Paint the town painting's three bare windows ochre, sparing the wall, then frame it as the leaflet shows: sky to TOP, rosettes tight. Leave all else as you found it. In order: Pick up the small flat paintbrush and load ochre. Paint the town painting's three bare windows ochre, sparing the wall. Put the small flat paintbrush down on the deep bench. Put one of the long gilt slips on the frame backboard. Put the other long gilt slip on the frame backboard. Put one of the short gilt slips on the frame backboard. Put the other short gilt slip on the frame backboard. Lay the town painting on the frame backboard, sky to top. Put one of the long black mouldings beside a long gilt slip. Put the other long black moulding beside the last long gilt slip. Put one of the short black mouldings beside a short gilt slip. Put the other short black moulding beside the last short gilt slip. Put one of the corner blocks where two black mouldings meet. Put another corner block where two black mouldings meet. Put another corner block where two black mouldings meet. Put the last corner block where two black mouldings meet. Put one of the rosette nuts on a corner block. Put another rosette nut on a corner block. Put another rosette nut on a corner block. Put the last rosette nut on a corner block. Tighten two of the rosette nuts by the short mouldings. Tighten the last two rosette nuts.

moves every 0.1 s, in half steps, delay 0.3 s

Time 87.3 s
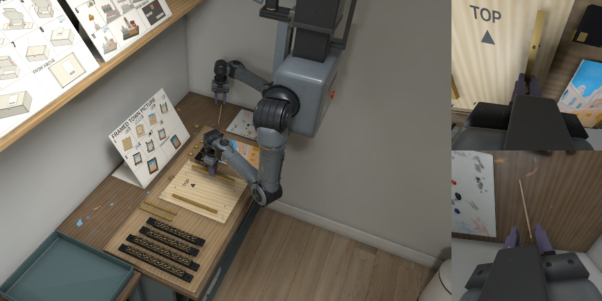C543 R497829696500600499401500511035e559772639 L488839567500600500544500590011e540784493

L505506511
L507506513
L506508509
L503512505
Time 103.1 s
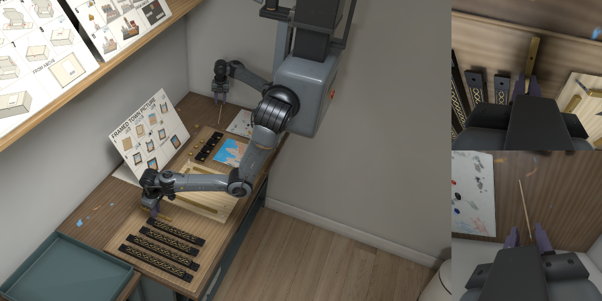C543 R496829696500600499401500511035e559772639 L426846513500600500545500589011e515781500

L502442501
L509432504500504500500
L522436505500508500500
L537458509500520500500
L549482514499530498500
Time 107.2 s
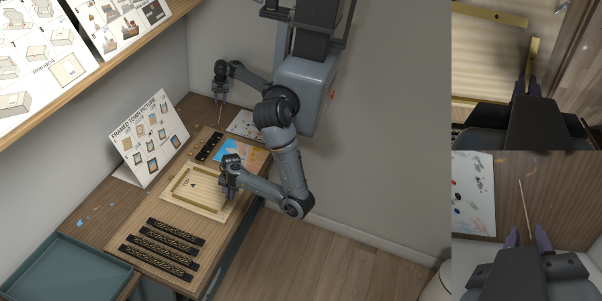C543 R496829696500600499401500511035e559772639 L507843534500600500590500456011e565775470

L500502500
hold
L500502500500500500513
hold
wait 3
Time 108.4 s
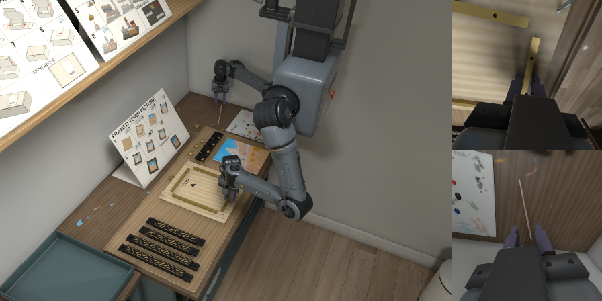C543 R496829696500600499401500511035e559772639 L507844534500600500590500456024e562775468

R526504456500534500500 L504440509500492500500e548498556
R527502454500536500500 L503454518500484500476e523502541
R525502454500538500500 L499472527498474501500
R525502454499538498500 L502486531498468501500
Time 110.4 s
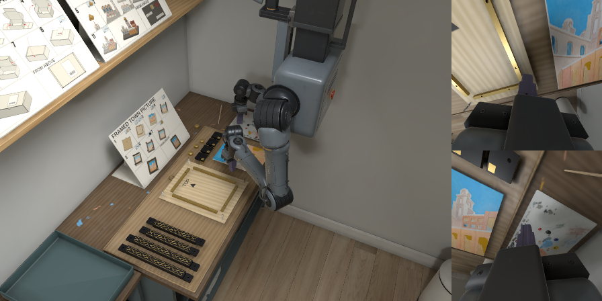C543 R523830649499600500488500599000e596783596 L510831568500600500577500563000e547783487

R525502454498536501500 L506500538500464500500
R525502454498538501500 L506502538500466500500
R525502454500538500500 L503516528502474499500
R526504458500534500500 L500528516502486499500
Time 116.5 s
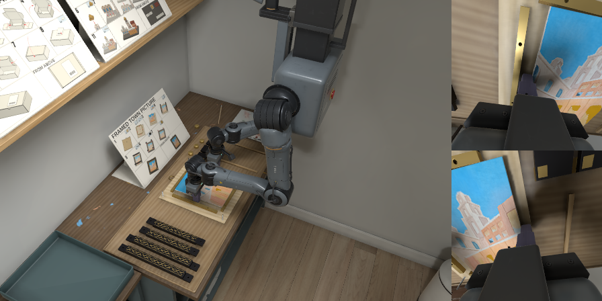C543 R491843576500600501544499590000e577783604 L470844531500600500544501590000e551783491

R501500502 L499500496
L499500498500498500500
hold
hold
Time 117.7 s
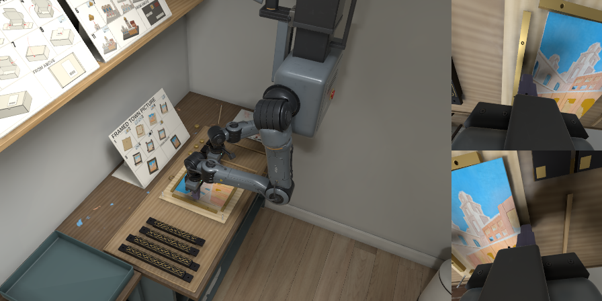C543 R492842576500600501544500590000e578783604 L470838531500600500543500590000e552783493

R495500487 L500498500
R495500487
R492500486
R492500486
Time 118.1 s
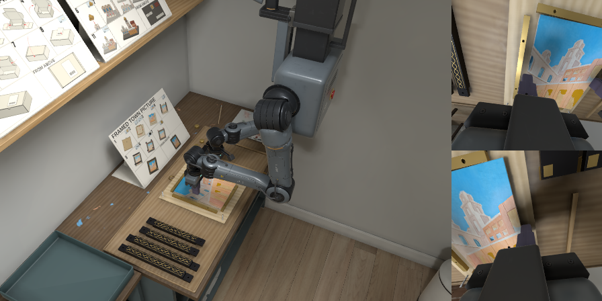C543 R490842573500600501544499590000e576782603 L470831531500600500543500590000e553782495

hold
R499498498
R501494504
R501488504
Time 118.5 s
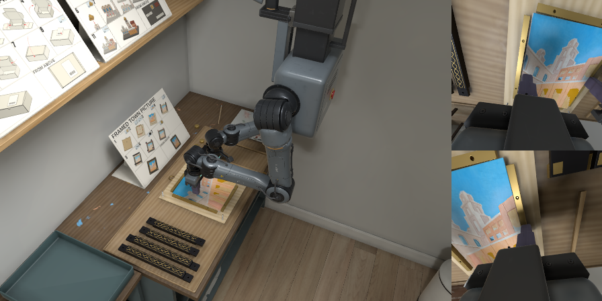C543 R489842570500600501544499590000e574782602 L470831531500600500543500590000e552783495

R503476503
R502464501
R501458502
R498460501
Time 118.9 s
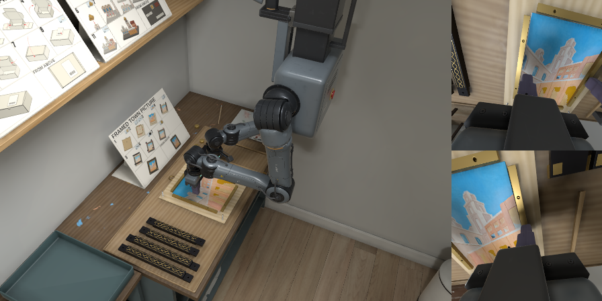C543 R489841570500600501544500590000e574782602 L470831531500600500543500590000e552783495

R500478500
R500494500
hold
hold
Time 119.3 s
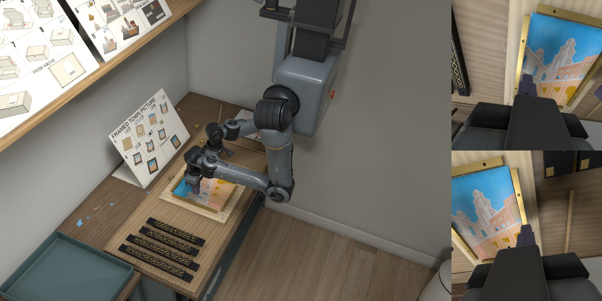C543 R489832571500600500544500590000e574782602 L470831531500600500543500590000e552783495

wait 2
Le497502490
L500500500500500500540e494502483
L489500482500500500540e496500493
L474500455500500500540e496500509
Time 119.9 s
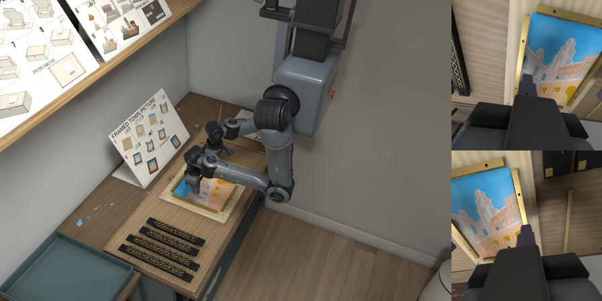C543 R489831571500600501544500590000e574782602 L470831531500600500543500590000e552783495

L460498434500500500540e493502520
L450496418500500500540e481504523
L446496411500500500534
L445496407
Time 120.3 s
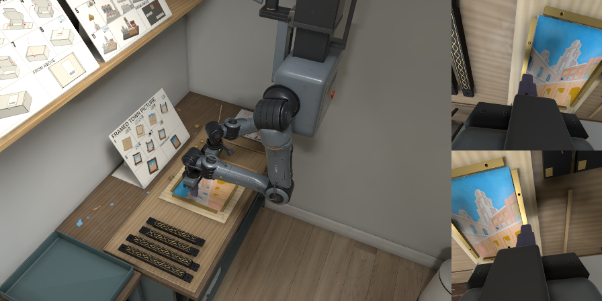C543 R489831571500600501544500590000e574782602 L467831526500600500543500590000e552783494

L447496406e454504500
L445496407
L442496406
L443496408
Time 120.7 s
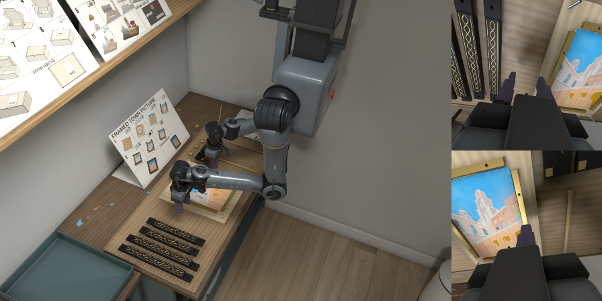C543 R489831571500600501544500590000e574782602 L456830507500600501543499590046e546784499

L445494407
L445494407
L445496409
L445496409
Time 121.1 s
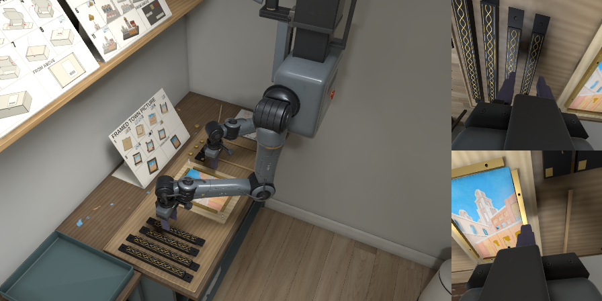C543 R489831571500600501544500590000e574782602 L444830486500600501543499590046e533784498

L452496418
L462496433498498501500
L478498462
L493500487
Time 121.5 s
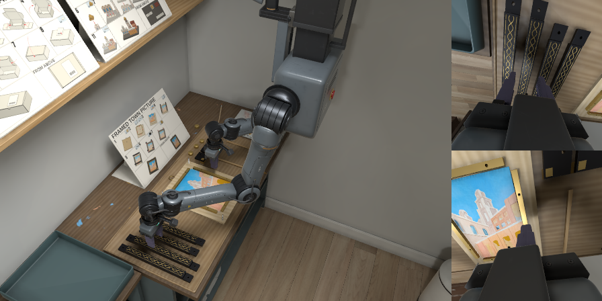C543 R489831571500600501544500590000e574782602 L430829463500600501543499590046e514781490

hold
hold
L509522496500500500495
L521544492500502500500
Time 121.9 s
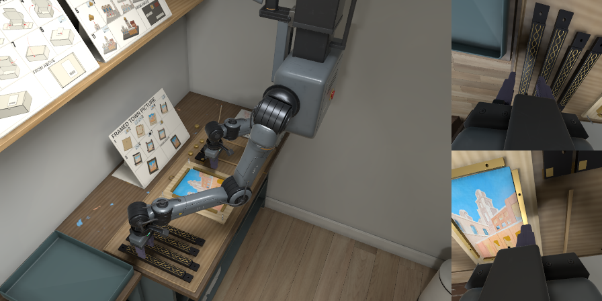C543 R489831571500600501544500590000e574782602 L426828456500600500543500590046e511779488

L530556494
L528556495
L515544496
L507532496
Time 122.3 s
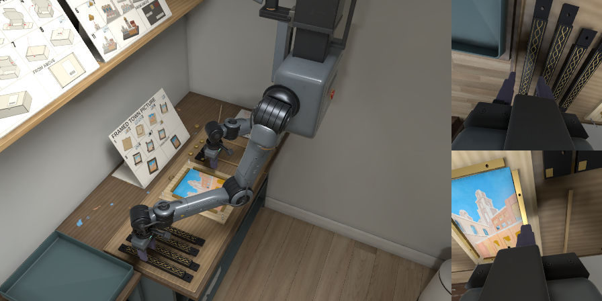C543 R489831571500600501544500590000e574782602 L428833455500600500543500590046e513780488

L501518498
hold
hold
L498498501501502502460
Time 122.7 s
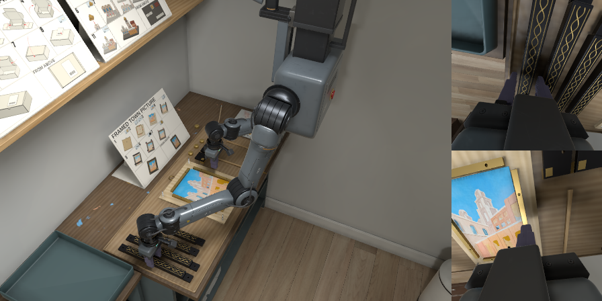C543 R489831571500600501544500590000e574782602 L433844454500600500543500590041e516781488

hold
L500500500500500500500
hold
hold
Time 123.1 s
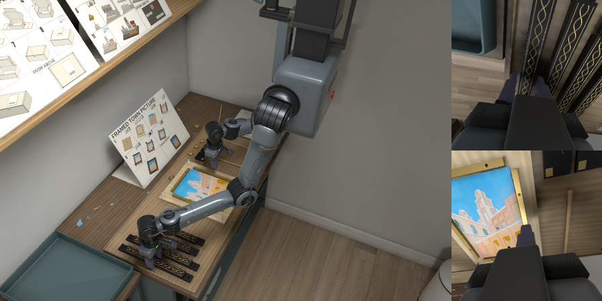C543 R489831571500600501544500590000e574782602 L432844454499600500544500590041e516781488

hold
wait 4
Le495498489
hold
Le490494484
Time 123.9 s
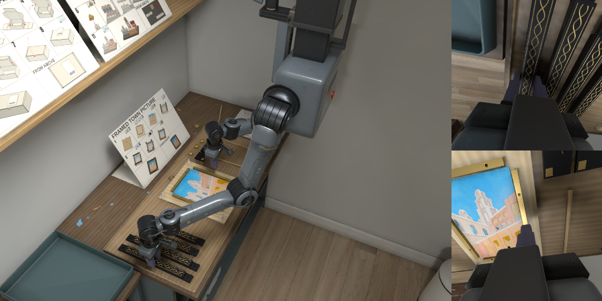C543 R489831571500600501544500590000e574782602 L432844454500600500544500590029e516781488

Le487492481
Le486492479
L500500500e484492479
Le483490475
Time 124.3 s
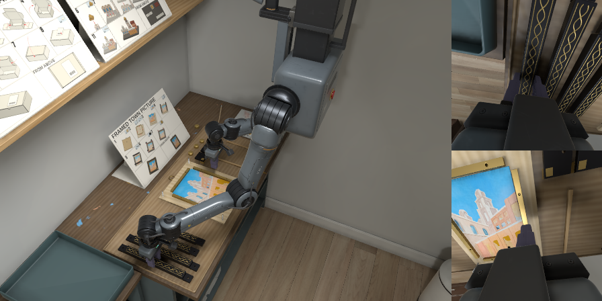C543 R489831571500600501544500590000e574782602 L432844454500600500544500590029e514780484

Le482488472
Le484488469
Le485486465
Le485482460
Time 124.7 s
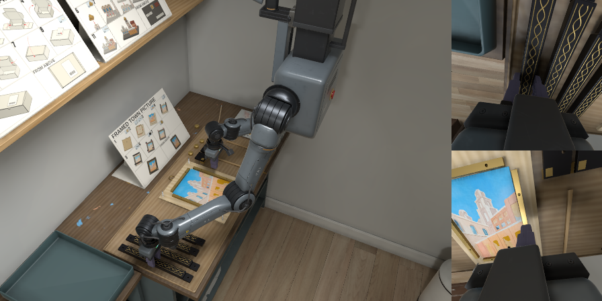C543 R489831571500600501544500590000e574782602 L432844454500600500544500590029e512779480

Le486478454
Le487476450
Le488474447
Le490472447
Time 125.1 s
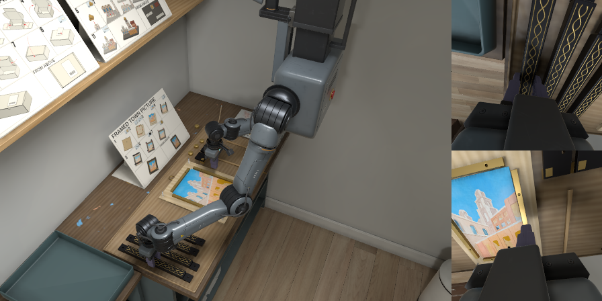C543 R489831571500600501544500590000e574782602 L432844454500600500544500590029e509775472

Le490468447
Le490464447
L500492500e490466455
L498466499e487466458
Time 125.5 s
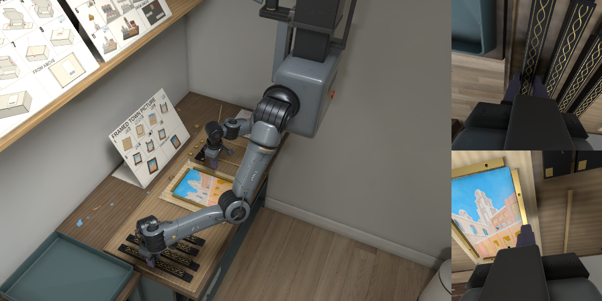C543 R489831571500600501544500590000e574782602 L432844454500600500544500590029e507770461

L495440505501500502500e480436431
L505424517e479404410
L520430536e480404423
L536460565e484436455
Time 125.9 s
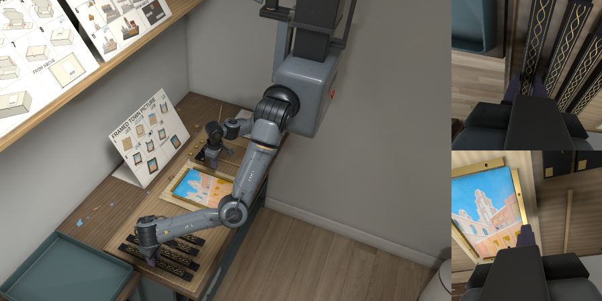C543 R489831571500600501544500590000e574782602 L433841454500600500544500590029e505762450

L546488587e486462479
L546498596e481474492
L543498592502502499500e476480502
L542498590e476492510
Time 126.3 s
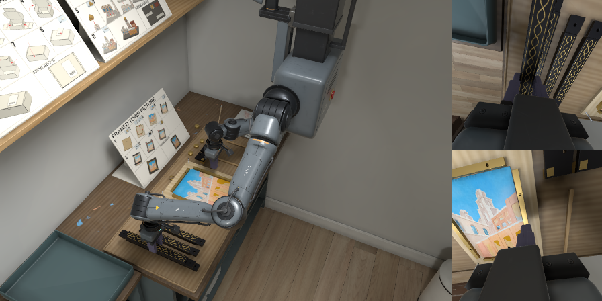C543 R489831571500600501544500590000e574782602 L438828464499600499544501590029e501743433

L543498592502500499500e483514521
L545498594
L545500592e481530536
L542500590e466514538
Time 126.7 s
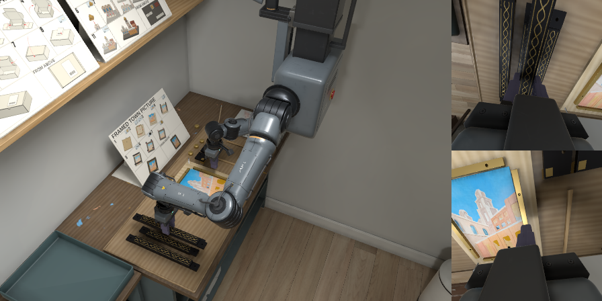C543 R489831571500600501544500590000e574782602 L448828485500600499544501590029e497742436

L542498588e457504540
L542498590e452500546
L540504583e454500547
L530516558e468504537
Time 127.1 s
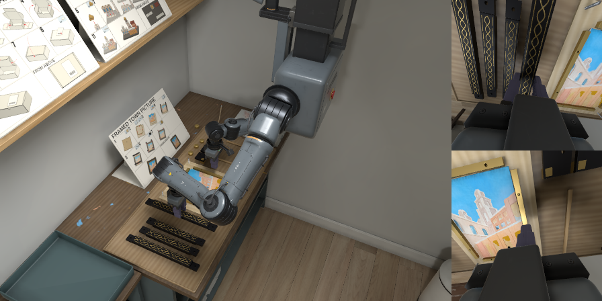C543 R489831571500600501544499590000e574782602 L456828503500600500544500590029e493746442

L516524531e483504523
L507516511
L501504502
hold
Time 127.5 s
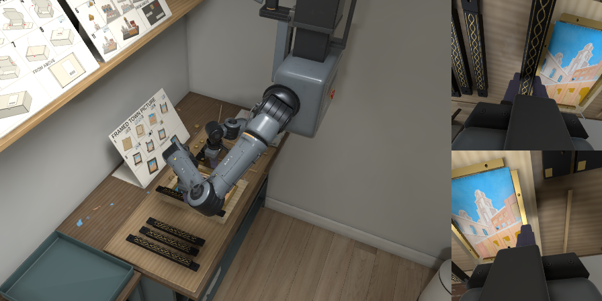C543 R489831571500600501544499590000e574782602 L464829520500600500544500590029e483746451

hold
L500504500
L502508499e494494500
L502508499e491490498
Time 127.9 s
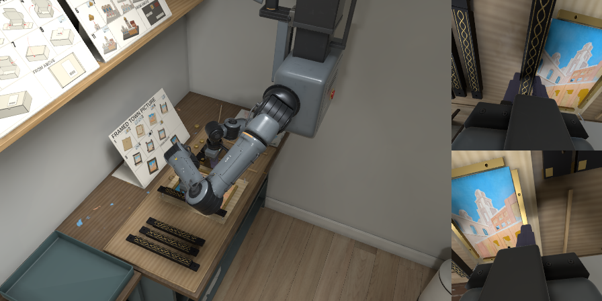C543 R489831571500600501544500590000e574782602 L465831521500600500544500590029e483747452

L498508499e494492500
L499510498e494492502
L500508500e494494502
Le498498501
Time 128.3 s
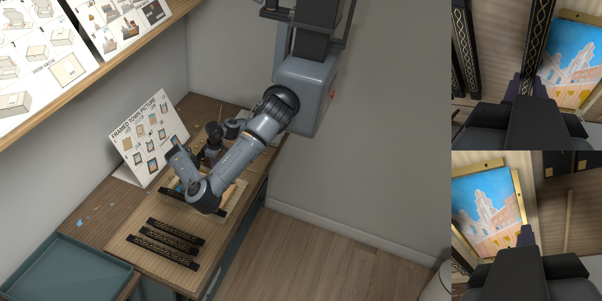C543 R489831571500600501544500590000e574782602 L465833521500600500544500590029e482746452

hold
L501500502
hold
L500502500
L499514498
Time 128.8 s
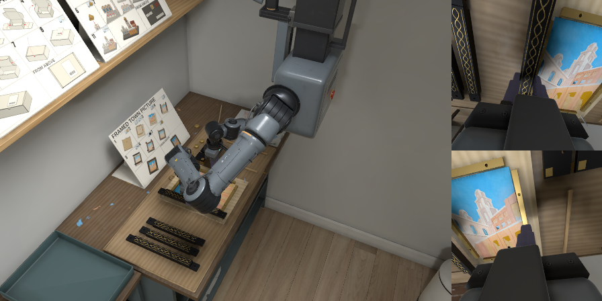C543 R489831571500600501544500590000e574782602 L465834521500600500544500590029e481745452

L499528498
L500532500
L500528500
L500516500
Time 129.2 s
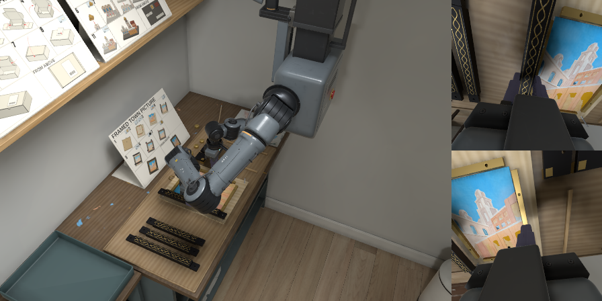C543 R489831571500600501544500590000e574782602 L465836521500600500544500590029e481745453

hold
hold
L500500500500500500513
hold
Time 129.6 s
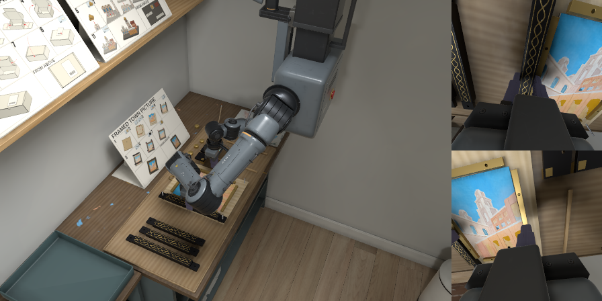C543 R489831571500600501544500590000e574782602 L465842521500600500544500590029e482747453

hold
hold
hold
hold
L500480500
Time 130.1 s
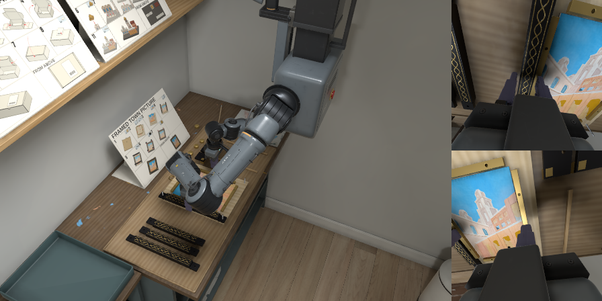C543 R489831571500600501544500590000e574782602 L465842521500600500544500590042e482748453

L500460500
L498454499e482472494
L498458499e478468495
L500476500e487480497
L502494499
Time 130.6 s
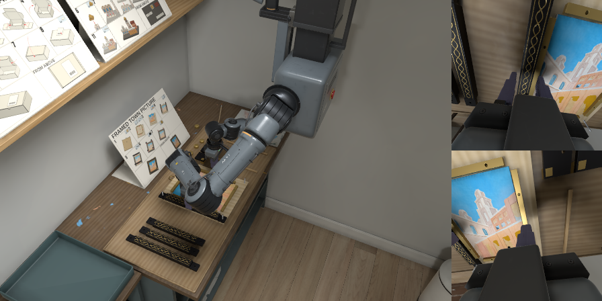C543 R489831571500600501544500590000e574782602 L465837521500600500544500590042e482746453

hold
hold
R500498500 L498498501
R500490500e501492498 L500490500e500492500
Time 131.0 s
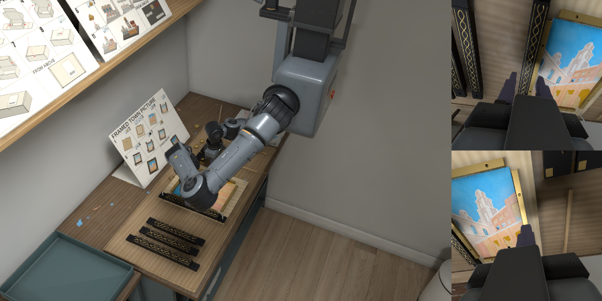C543 R489831571500600501544500590000e574782602 L465832521500600500544500590042e479741452

R500476500e501476498 L500476500e500476500
R499462498e502462499 L500462500e500462500
R499452498e500458500 L500452500e500456500
R500448500e500458500 L500448500e498454499
